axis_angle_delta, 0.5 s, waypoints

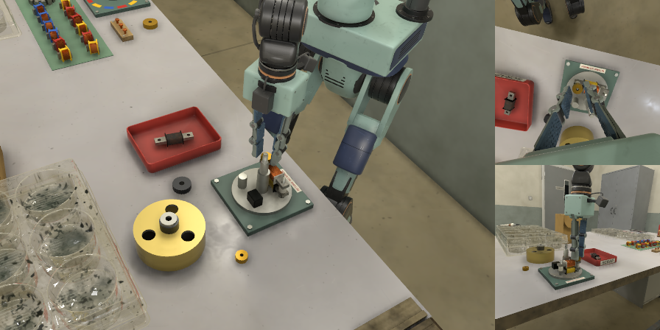R 474 92 89, 0 -1 -100, -8 100 -1, 28. Base. Camera 1084 451 755, -59 -39 -71, -59 80 5

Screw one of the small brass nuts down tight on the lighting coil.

position: 0.0 0.0 -0.1; rotation: 0.00 0.01 1.00 66.6
base: 0.0 0.0 0.0
